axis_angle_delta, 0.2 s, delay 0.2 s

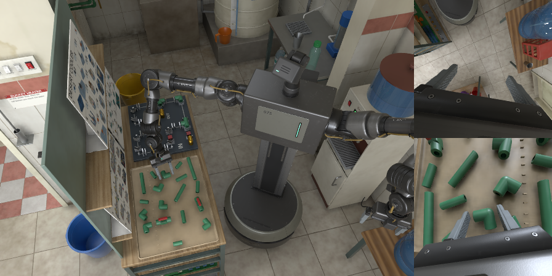R 343 -508 32, 36 39 -85, 73 -68 0, 61. L 419 446 399, 0 0 -100, 0 100 0, 110. Camera 1038 70 1549, -53 -25 -81, -38 92 -3

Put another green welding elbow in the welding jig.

right position: 0.0 0.0 -0.8; rotation: -0.62 -0.47 -0.62 0.1
left position: 0.0 0.0 0.0
